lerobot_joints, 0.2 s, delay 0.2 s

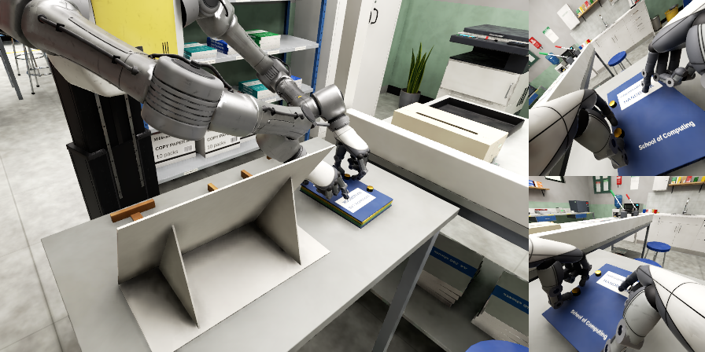R joints 78 12 -95 83 -153 48 -51, 565 209 38, -1 53 -85, 100 -1 -2, 74, tips 8 -12 132, 16 108 135, 7 47 81, -11 43 72. L joints 13 48 -33 113 22 -62 41, 585 313 31, 3 -1 -100, -99 13 -3, 13, tips 16 -30 122, 18 -71 123, 7 -47 80, -11 -44 71. Torso joints 828. Base. Camera 832 -529 565, -46 70 -55, 82 57 4
{"right_j1.pos": 77.6, "right_j2.pos": 12.3, "right_j3.pos": -94.8, "right_j4.pos": 82.8, "right_j5.pos": -152.6, "right_j6.pos": 48.5, "right_j7.pos": -50.7, "right_grip.pos": 71, "right_thumb_x.pos": 8.5, "right_thumb_y.pos": -12.4, "right_thumb_z.pos": 131.8, "right_index_x.pos": 16.4, "right_index_y.pos": 107.9, "right_index_z.pos": 135.1, "right_middle_x.pos": 6.5, "right_middle_y.pos": 47.2, "right_middle_z.pos": 80.6, "right_ring_x.pos": -10.9, "right_ring_y.pos": 43.4, "right_ring_z.pos": 71.5, "left_j1.pos": 12.6, "left_j2.pos": 48.1, "left_j3.pos": -33.4, "left_j4.pos": 113.4, "left_j5.pos": 22.2, "left_j6.pos": -61.6, "left_j7.pos": 41.2, "left_grip.pos": 12, "left_thumb_x.pos": 16.3, "left_thumb_y.pos": -30.0, "left_thumb_z.pos": 121.9, "left_index_x.pos": 17.9, "left_index_y.pos": -71.4, "left_index_z.pos": 123.2, "left_middle_x.pos": 7.1, "left_middle_y.pos": -46.6, "left_middle_z.pos": 79.6, "left_ring_x.pos": -10.5, "left_ring_y.pos": -43.9, "left_ring_z.pos": 70.9, "t1.pos": 827.8, "forward.pos": 0.0, "left.pos": 0.0, "turn_left.pos": 0.0}

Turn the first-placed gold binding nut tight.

{"right_j1.pos": 76.7, "right_j2.pos": 11.7, "right_j3.pos": -95.2, "right_j4.pos": 81.7, "right_j5.pos": -152.6, "right_j6.pos": 48.4, "right_j7.pos": -50.6, "right_grip.pos": 56, "right_thumb_x.pos": 9.4, "right_thumb_y.pos": -6.0, "right_thumb_z.pos": 133.7, "right_index_x.pos": 10.4, "right_index_y.pos": 97.6, "right_index_z.pos": 136.5, "right_middle_x.pos": 6.3, "right_middle_y.pos": 46.9, "right_middle_z.pos": 81.1, "right_ring_x.pos": -10.3, "right_ring_y.pos": 43.1, "right_ring_z.pos": 71.3, "left_j1.pos": 10.9, "left_j2.pos": 47.1, "left_j3.pos": -32.8, "left_j4.pos": 113.0, "left_j5.pos": 18.8, "left_j6.pos": -58.5, "left_j7.pos": 41.4, "left_grip.pos": 7, "left_thumb_x.pos": 17.3, "left_thumb_y.pos": -34.1, "left_thumb_z.pos": 121.9, "left_index_x.pos": 17.9, "left_index_y.pos": -67.4, "left_index_z.pos": 123.3, "left_middle_x.pos": 7.1, "left_middle_y.pos": -46.7, "left_middle_z.pos": 79.8, "left_ring_x.pos": -10.5, "left_ring_y.pos": -43.9, "left_ring_z.pos": 71.0, "t1.pos": 826.9, "forward.pos": 0.0, "left.pos": 0.0, "turn_left.pos": 0.0}
